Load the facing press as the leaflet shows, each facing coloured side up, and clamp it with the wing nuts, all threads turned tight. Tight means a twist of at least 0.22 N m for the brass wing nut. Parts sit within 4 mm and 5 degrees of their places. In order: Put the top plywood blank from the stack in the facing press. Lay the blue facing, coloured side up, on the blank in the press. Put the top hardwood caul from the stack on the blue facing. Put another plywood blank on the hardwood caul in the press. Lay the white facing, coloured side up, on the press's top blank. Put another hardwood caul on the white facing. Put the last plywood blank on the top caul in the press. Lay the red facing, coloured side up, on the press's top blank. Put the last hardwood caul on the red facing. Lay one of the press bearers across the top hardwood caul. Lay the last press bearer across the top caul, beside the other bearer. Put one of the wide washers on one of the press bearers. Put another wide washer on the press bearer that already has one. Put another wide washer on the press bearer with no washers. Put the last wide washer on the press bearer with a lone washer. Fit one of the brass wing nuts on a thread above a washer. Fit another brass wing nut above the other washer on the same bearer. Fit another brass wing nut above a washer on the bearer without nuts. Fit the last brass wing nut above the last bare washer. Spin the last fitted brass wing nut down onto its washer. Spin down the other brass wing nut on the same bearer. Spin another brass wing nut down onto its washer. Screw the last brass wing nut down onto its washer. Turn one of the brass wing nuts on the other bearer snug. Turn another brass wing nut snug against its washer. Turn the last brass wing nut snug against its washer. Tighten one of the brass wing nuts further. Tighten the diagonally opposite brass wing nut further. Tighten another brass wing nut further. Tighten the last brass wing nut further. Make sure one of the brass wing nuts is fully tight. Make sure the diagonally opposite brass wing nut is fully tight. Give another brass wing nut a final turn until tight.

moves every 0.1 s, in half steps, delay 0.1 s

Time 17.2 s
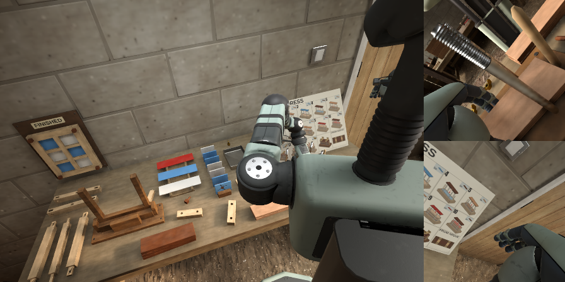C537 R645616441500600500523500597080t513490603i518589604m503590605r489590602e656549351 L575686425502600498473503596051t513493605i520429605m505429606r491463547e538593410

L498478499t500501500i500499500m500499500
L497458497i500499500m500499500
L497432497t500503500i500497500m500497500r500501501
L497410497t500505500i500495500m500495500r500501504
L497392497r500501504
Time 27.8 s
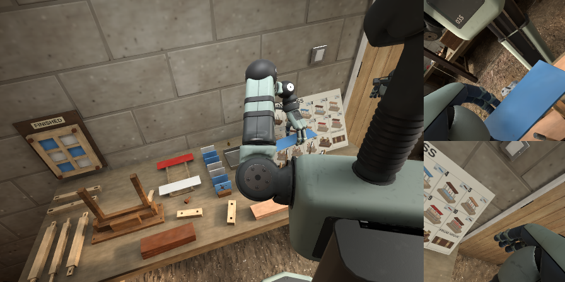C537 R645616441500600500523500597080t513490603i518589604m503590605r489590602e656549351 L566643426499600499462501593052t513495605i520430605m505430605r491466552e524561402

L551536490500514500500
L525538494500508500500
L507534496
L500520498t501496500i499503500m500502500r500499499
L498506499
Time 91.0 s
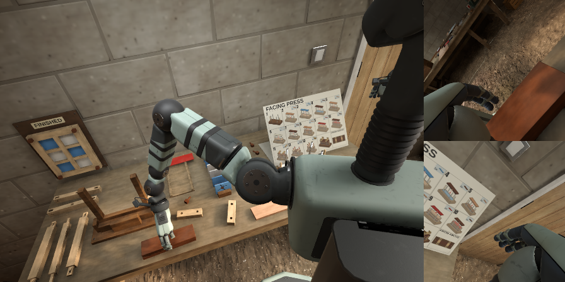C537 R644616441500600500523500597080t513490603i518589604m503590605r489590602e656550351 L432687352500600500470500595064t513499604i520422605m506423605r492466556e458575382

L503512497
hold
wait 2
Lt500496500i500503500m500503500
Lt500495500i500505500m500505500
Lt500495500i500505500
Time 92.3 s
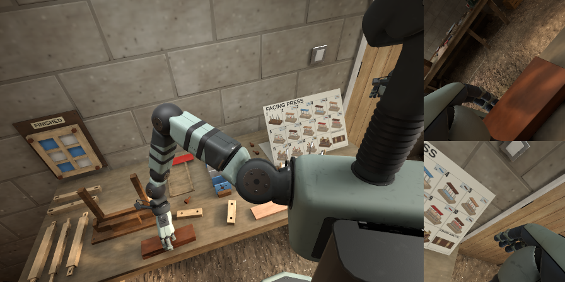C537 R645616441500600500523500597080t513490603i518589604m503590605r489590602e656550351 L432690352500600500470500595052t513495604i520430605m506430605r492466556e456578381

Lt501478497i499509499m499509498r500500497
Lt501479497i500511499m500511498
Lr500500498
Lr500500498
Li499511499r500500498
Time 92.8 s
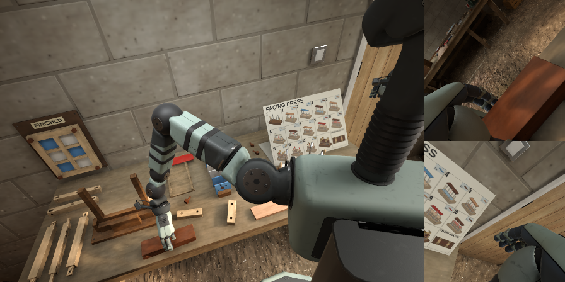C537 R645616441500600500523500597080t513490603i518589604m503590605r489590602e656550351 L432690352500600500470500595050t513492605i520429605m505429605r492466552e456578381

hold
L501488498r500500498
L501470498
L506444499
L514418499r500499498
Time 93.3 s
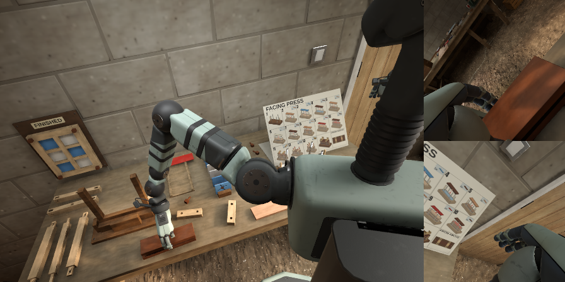C537 R644616441500600500523500597080t513490603i518589604m503590605r489590602e656550351 L432686352500600500470500595050t513492605i520429605m506429605r492466549e457575382

L531398507
L548392521
L565402540
L578420557r500499499
L587442571
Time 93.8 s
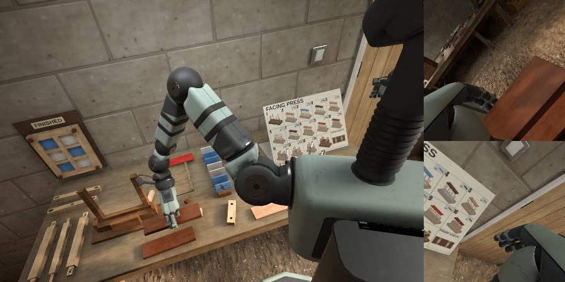C537 R645616441500600500523500597080t513490603i518589604m503590605r489590602e656550351 L444661359499600500470500595050t513492605i520429605m506429605r492465547e473554381

L593462580
L594478584
L595488586
L597492586
L597494586500500500500
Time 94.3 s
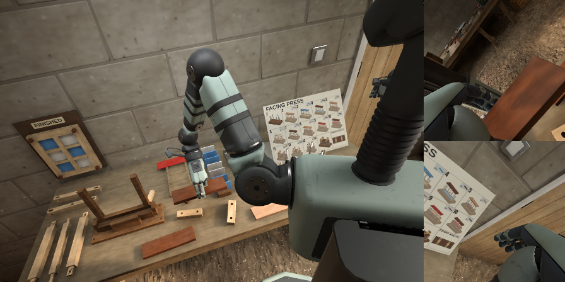C537 R645616441500600500523500597080t513490603i518589604m503590605r489590602e656549351 L468654382500600500470500595050t513492605i520429605m505429605r492464547e487544380

L595494580
L589492571
L579490561500514498500e523512525
L570490551500538498500e557508533
L564492544502562500500
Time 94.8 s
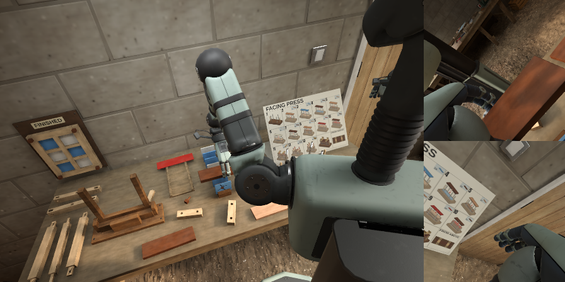C537 R645616441500600500523500597080t513490603i518589604m503590605r489590602e656549351 L491653402500600499477500597050t513492605i520429605m505429605r492464547e492546385

L561490539502578500500
L557490533500588500500
L553488530500592500500
L548488528502594500500
L543490525502596500500e611504459
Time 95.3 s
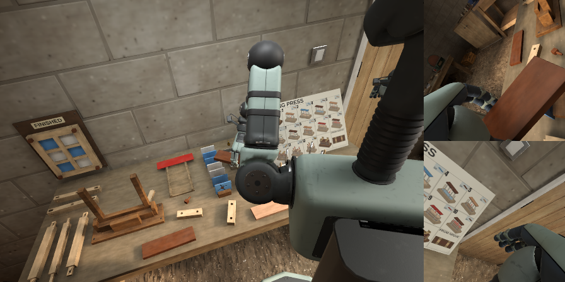C537 R645616441500600500523500597080t513490603i518589604m503590605r489590602e656549351 L507651413500600500551500586050t513492605i520429605m505429605r492464547e524546389

L540490521500598500500e573500460
L540488519500598500500e533492465
L538488520500598500500e502484475
L538488520500598500500e480482486
L537488518500598500500e469480489
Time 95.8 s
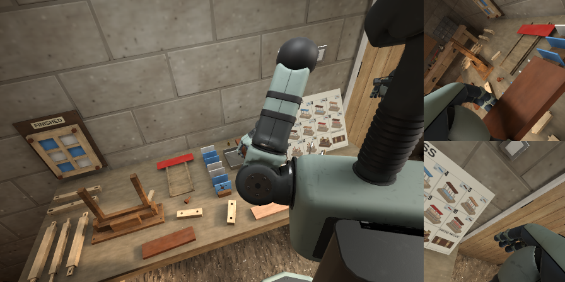C537 R645616441500600500523500597080t513490603i518589604m503590605r489590602e656550351 L518648419500600500599500514050t513492605i520429605m505429605r492464547e540544379

L537486518500600500500e480478478
L537486516500600500500e474478479
L536486514500600500500e461478485
L536486512500600500500e453478485
L536486512500600500500
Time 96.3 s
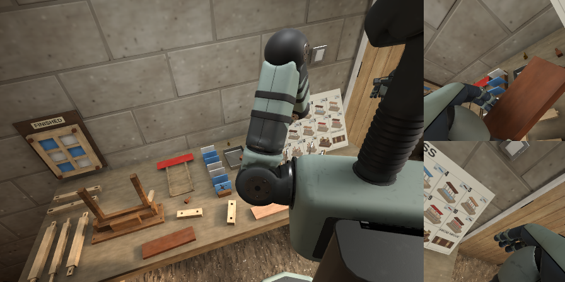C537 R645616441500600500523500597080t513490603i518589604m503590605r489590602e656550351 L529645424500600499571500430050t513492605i520429605m505429605r492464547e532538374

L538484511500600498500
L537484510500600498500
L537482510500602500500
L537482508500602500500
L539480507500602500500
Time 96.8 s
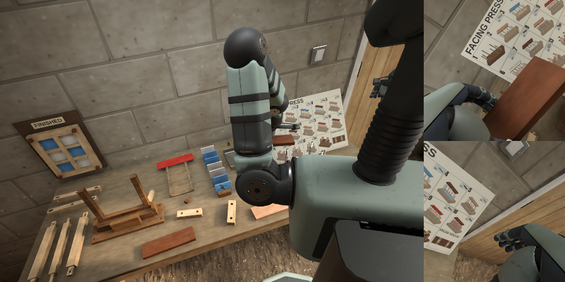C537 R645616441500600500523500597080t513490603i518589604m503590605r489590602e656550351 L539641427500600499487499401050t513492605i520429605m505429605r492464547e510535372

L538480505502602500500
L540480505502602500500
L540478505502602501500
L542480504502600501500
L544480502500600502500
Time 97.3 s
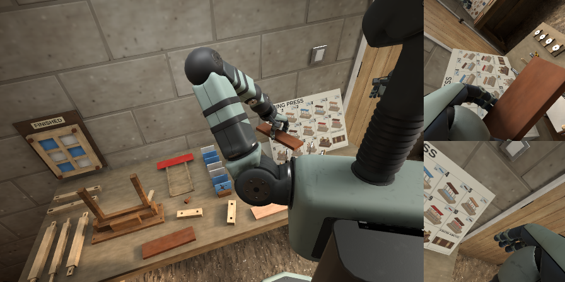C537 R645616441500600500523500597080t513490603i518589604m503590605r489590602e656550351 L549636430500600500413500450050t513492605i520429605m505429605r492464547e487543378

L546482501500600500500
L548484501500600500500
L549486500500598500500
L553488499500596502500
L557496497500594502500
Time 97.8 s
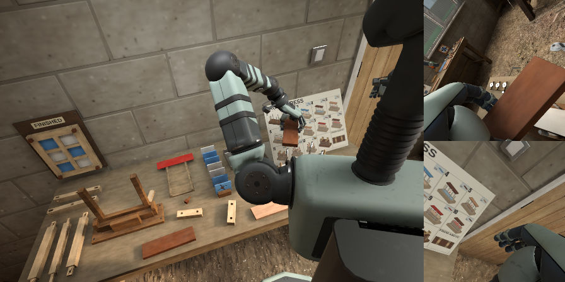C537 R645616441500600500523500597080t513490603i518589604m503590605r489590602e656549351 L562632431500600501407500537050t513492605i520429605m505429605r492464547e497550391

L558506492500594500500
L552522485500588500500
L542538479500578502500
L527552477500558500500
L510562475500534500500
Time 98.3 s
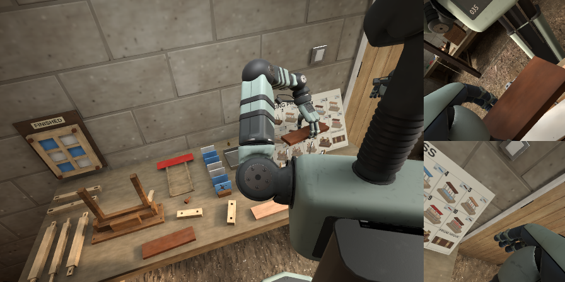C537 R645616441500600500523500597080t513490603i518589604m503590605r489590602e656549351 L576638428500600501461499592050t513492605i520429605m505429605r492464547e522561402

L497560480500516500500
L495548489
L497532497
hold
hold
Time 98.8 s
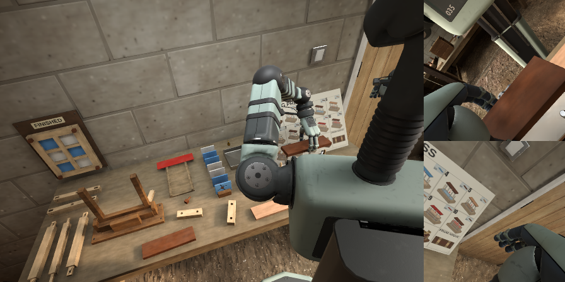C537 R645616441500600500523500597080t513490603i518589604m503590605r489590602e656549351 L577651425500600500472500596050t513492605i520429605m505429605r492464547e530567404

hold
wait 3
L495498497
L493498498
hold
hold
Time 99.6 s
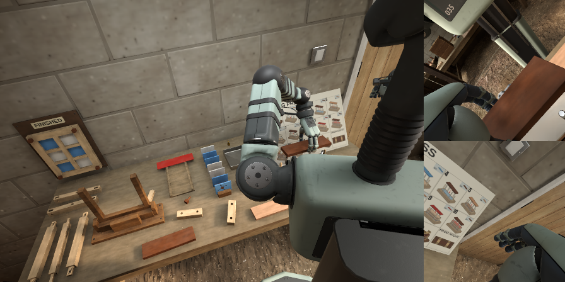C537 R645616441500600500523500597080t513490603i518589604m503590605r489590602e656549351 L576651425500600501471499596050t513492605i520429605m505429605r492464547e530567403

hold
L498506499498500499500
L498512499495500497500
L498512499
L498512499
L500512498
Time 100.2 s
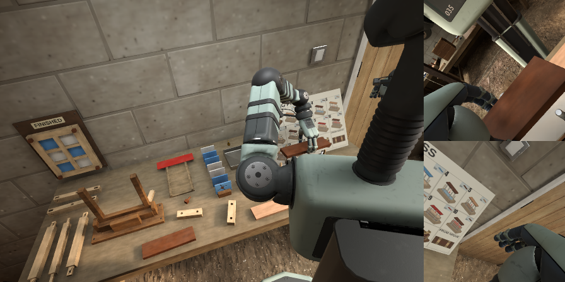C537 R645616441500600500523500597080t513490603i518589604m503590605r489590602e656549351 L576653425501600498471502596050t513492605i520429605m505429605r492464547e529569405

L499512496
L497512497
L497512497
L498508499
hold
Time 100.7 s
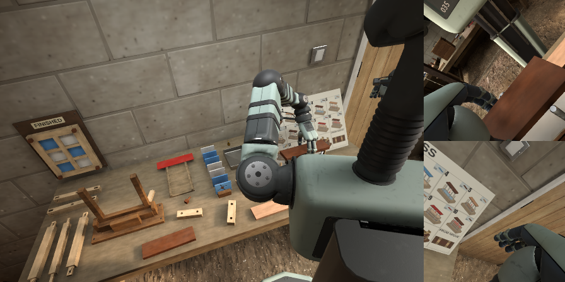C537 R645616441500600500523500597080t513490603i518589604m503590605r489590602e656549351 L576657425501600498471502596050t513492605i520429605m505429605r492464547e530571405

hold
hold
L499508496
L499522496501500498500
L500538498
L498550499
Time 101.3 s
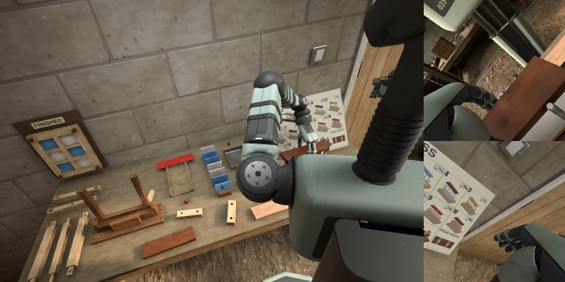C537 R645616441500600500523500597080t513490603i518589604m503590605r489590602e656549351 L576659425502600499471502596050t513492605i520429605m505429605r492464547e531572406

L498554499
L500550498
L500538498
L498526499
L498512499
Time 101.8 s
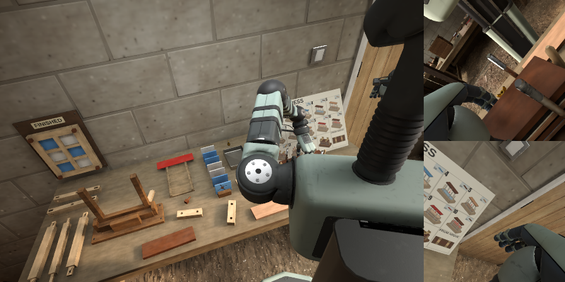C537 R645616441500600500523500597080t513490603i518589604m503590605r489590602e656549351 L576672425502600499472502596050t513492605i520429605m505429605r492464547e534580408

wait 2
Lt501484498i499508499m500508499
Lt500495500i500503500m500503500
L498496499t500501500i500499500m500499500
L497494497
L497480497i500499500m500499500
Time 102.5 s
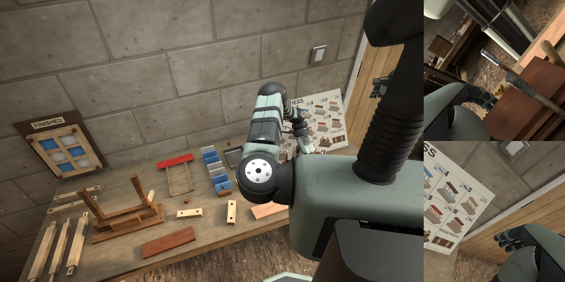C537 R645616441500600500523500597080t513490603i518589604m503590605r489590602e656549351 L576674425502600499472501596053t513494605i520428605m506428605r492464547e535582408

L497460497t500501500i500499500m500499500
L497430497t500502500i500497500m500497500
L497408497t500505500i500495500m500495500r500501503
L492400492r500502505
L486404483i500497500r500502506
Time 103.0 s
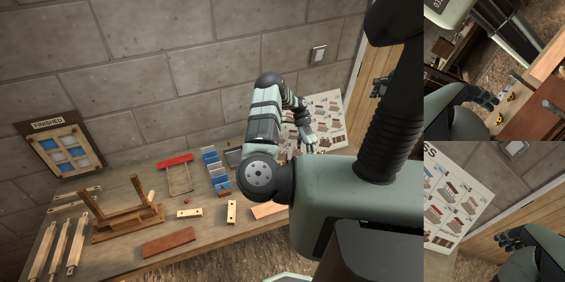C537 R645616441500600500523500597080t513490603i518589604m503590605r489590602e656549351 L576658425502600499471501596060t513497605i520424605m506424605r492465548e532572406

L473422472r500501505
L462446460500500502500r500500504e464444472
L450480448
L442510440
L434540432
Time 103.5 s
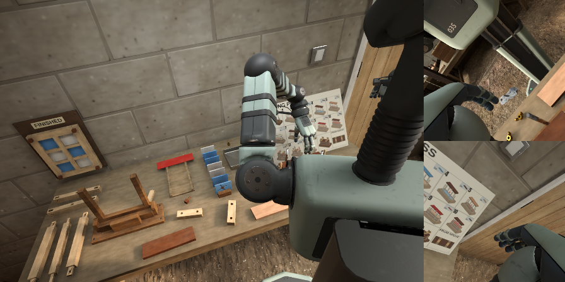C537 R645616441500600500523500597080t513490603i518589604m503590605r489590602e656550351 L567644416502600500471501596063t513499605i520422605m506423605r492466555e523556398

L429560427
L428572425500500502500
L431578426
L431584428
L434586432
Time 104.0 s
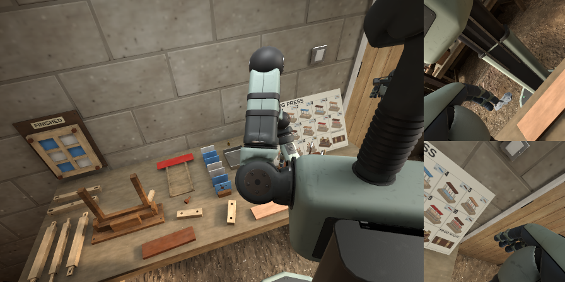C537 R645616441500600500523500597080t513490603i518589604m503590605r489590602e656550351 L549662396501600500472500596063t513499605i520422605m506423605r492466555e526551393

L445582441
L458576455
L475562473500500502500
L489542490
L498522499
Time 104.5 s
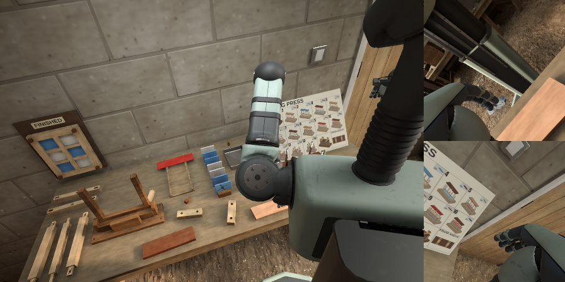C537 R645616441500600500523500597080t513490603i518589604m503590605r489590602e656550351 L538681385500600500472500596063t513499605i520422605m506423605r492466555e530563401

hold
hold
hold
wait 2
L502500500
hold
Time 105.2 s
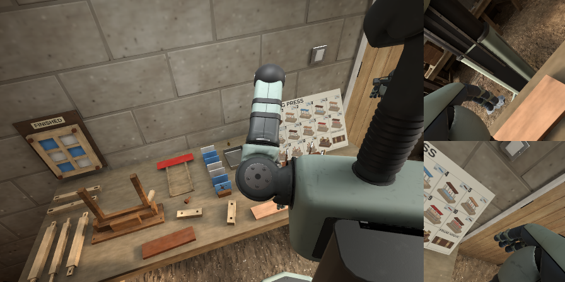C537 R645616441500600500523500597080t513490603i518589604m503590605r489590602e656550351 L538683385500600500472500596063t513499605i520422605m506423605r492466555e530565403

hold
hold
L502514500500498500500
L504530499
L504542499500498498500
L502546500
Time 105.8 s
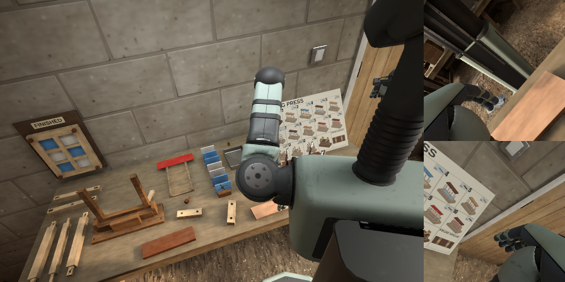C537 R645616441500600500523500597080t513490603i518589604m503590605r489590602e656550351 L539686385500600500471500596063t513499605i520422605m506423605r492466555e531569404

L500540500
L500528498
L500514498
hold
L498500499
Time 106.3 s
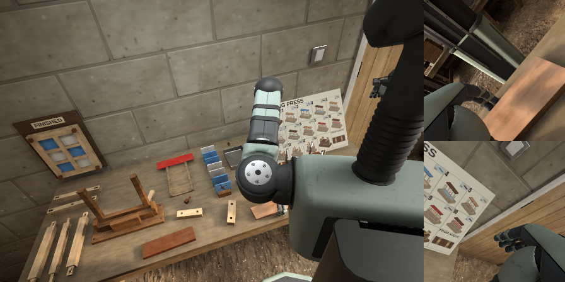C537 R645616441500600500523500597080t513490603i518589604m503590605r489590602e656550351 L539695385500600500471500596063t513499605i520422605m506423605r492466555e532577408

Lm499499500
Lt500499500i500502500m500502500
Lt500496500i500505500m500505500
Li500505500
Lt500496500i500505500m500505500
Lt500496500i500505500m500505500
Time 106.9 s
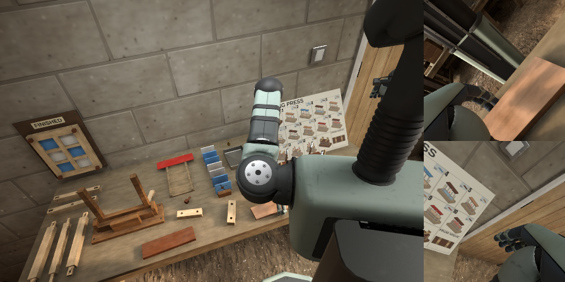C537 R645616441500600500523500597080t513490603i518589604m503590605r489590602e656550351 L539695385501600500471500596057t513496605i520426605m505426605r492466555e531577408

Lt500496500i500505500m500505500
Lt500501500i499500500m500505500
Lt500498500i500501500m500501500
Lt500490500i500504500m500503500r500500499
Lt501482499i500508500m500506499r500500497
Lt501481498i499509499m500508498
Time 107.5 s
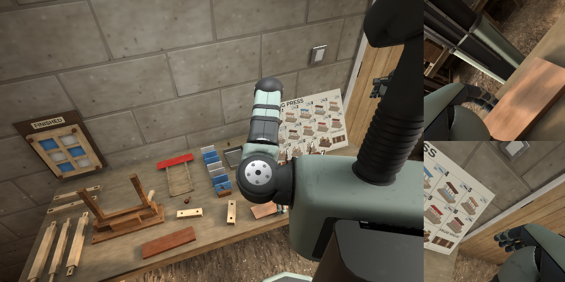C537 R645616441500600500523500597080t513490603i518589604m503590605r489590602e656550351 L539695385501600500471500596051t513494605i520430605m505430605r492466555e531577408

Li499510499m500509498
Lr500500498
Lr500500498
Lt501482498r500500498
L500496498
L500482498r500499498
L500460498
L500430500
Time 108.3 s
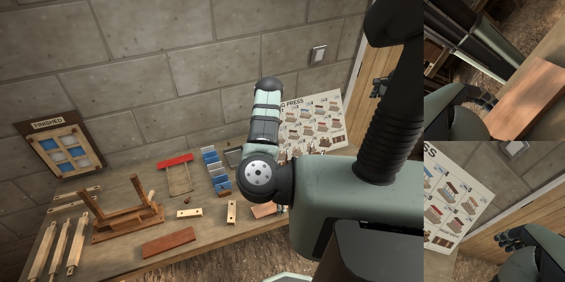C537 R645616441500600500523500597080t513490603i518589604m503590605r489590602e656550351 L539694385500600500471500596050t513493605i520430605m506430605r492466550e531576407

L502404501r500499498
L508386508e474402445
L514380515
L520388522499500502500
L527400528
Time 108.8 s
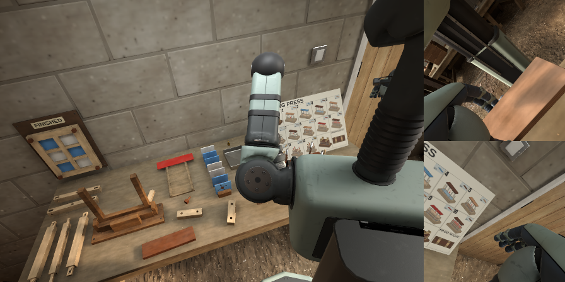C537 R645616441500600500523500597080t513490603i518589604m503590605r489590602e656549351 L541668387501600500470500596050t513493605i520430605m506430605r492464547e527553395

L538412540
L550420552500502500500
L555436559
L561452564
L569466572
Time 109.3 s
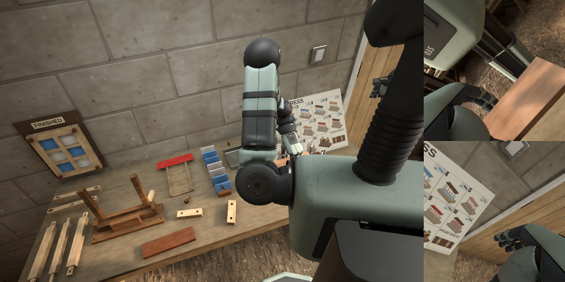C537 R645616441500600500523500597080t513490603i518589604m503590605r489590602e656550351 L552646399500600500471500596050t513493605i520430605m506430605r492464547e522544386

L577476580
L577490578
L568504570501502498500
L552524553
L536540537
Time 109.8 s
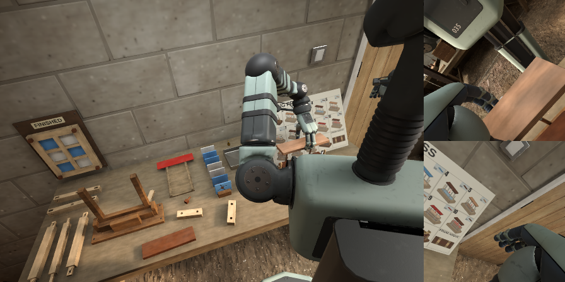C537 R645616441500600500523500597080t513490603i518589604m503590605r489590602e656549351 L571641420500600499472501596050t513493605i520430605m506430605r492464547e525558399

L519544520
L506538507
L498522500
hold
L499500496
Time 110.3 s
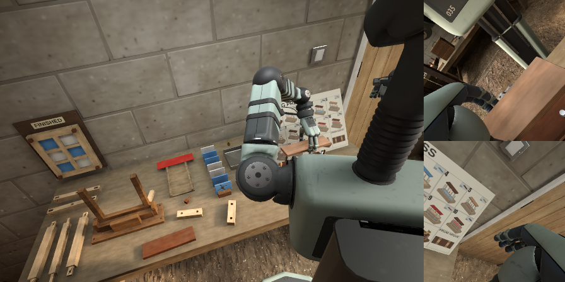C537 R645616441500600500523500597080t513490603i518589604m503590605r489590602e656549351 L577651425500600500472501596050t513493605i520430605m506430605r492464547e530568404

hold
hold
hold
L495498497
hold
hold
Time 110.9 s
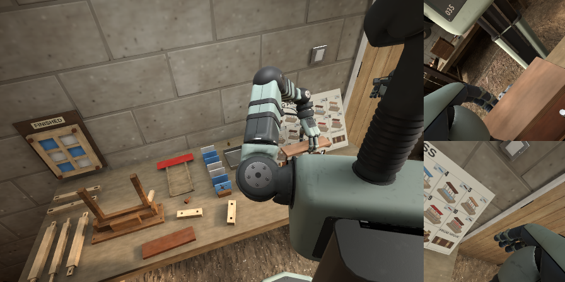C537 R645616441500600500523500597080t513490603i518589604m503590605r489590602e656549351 L577651425501600500472500596050t513493605i520430605m506430605r492464547e530568404

hold
L498504499498500500500
L498510500497498503500
L498514500
L500512498500500500500
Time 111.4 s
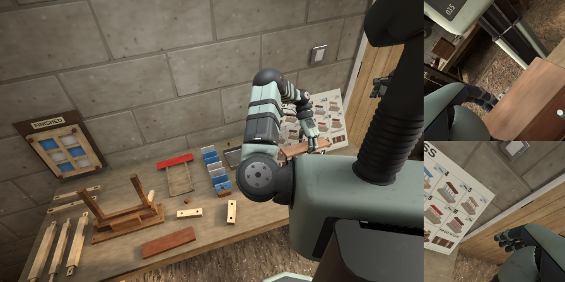C537 R645616441500600500523500597080t513490603i518589604m503590605r489590602e656549351 L576653425499600498471502596050t513493605i520430605m506430605r492464547e530569405

L499512496
L497512497
L498512499
L498512499
L498508499
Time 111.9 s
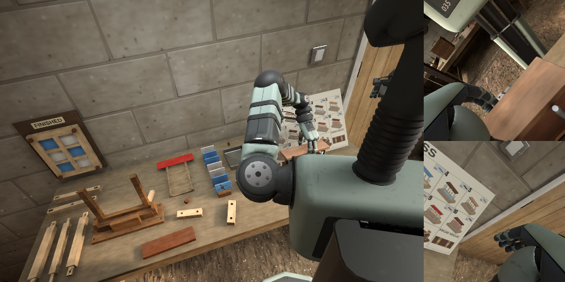C537 R645616441500600500523500597080t513490603i518589604m503590605r489590602e656549351 L576656425500600498471502596050t513493605i520430605m506430605r492464547e531571405

hold
hold
hold
L499512496
L499528496501500498500
L499546496
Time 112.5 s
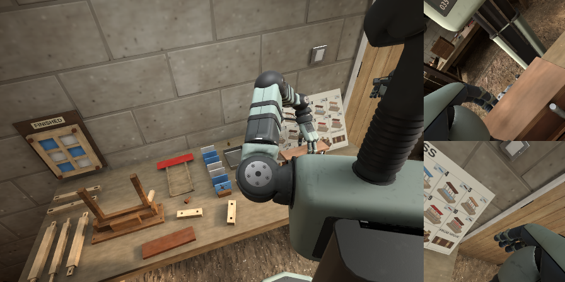C537 R645616441500600500523500597080t513490603i518589604m503590605r489590602e656549351 L576658425500600498471501596050t513493605i520430605m506430605r492464547e532572406

L498554499
L498548499
L498534499
L498516499
hold
